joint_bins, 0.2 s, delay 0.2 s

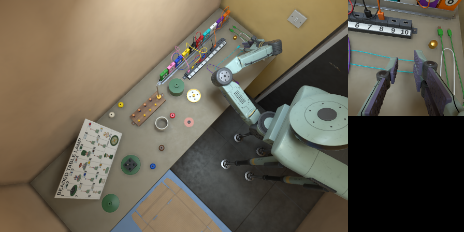R joints 12 105 85 113 -67 -101 65, 528 -463 131, 62 -18 -77, -17 -98 10, 27. Torso joints 606. Base. Camera 563 445 1440, 10 -21 -97, -87 -49 1

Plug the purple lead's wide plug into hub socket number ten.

107 120 116 144 102 129 126 57 128 128 128 128
